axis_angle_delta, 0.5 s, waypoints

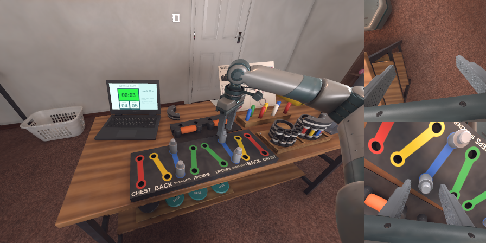R 556 -336 96, 0 0 -100, -46 89 0, 60. L 401 570 224, 0 0 -100, 0 100 0, 128. Base. Head -15 36. Camera 138 -22 501, 78 -22 -59, -27 -96 0

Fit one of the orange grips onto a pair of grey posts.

right position: 3.4 -1.4 3.5; rotation: 0.00 0.01 1.00 21.8
left position: 0.0 0.0 0.0
base: 0.0 0.0 0.0
